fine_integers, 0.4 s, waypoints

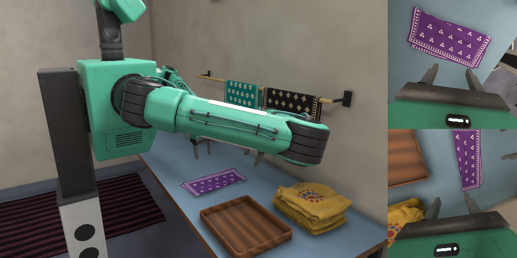R 545 -135 183, 0 35 -94, 1 94 35, 60. L 442 93 137, 3 -6 -100, -98 -19 -2, 70. Base. Camera -109 -902 637, 43 85 -31, 89 -46 -3
54533,-13539,18337,150,30893,5654,6004,44214,9307,13654,24083,-19790,939,6992,0,0,0

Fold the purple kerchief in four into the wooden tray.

54532,-13473,18347,150,30891,5658,6003,46957,13452,13745,21465,-21582,1270,6990,3,14,0
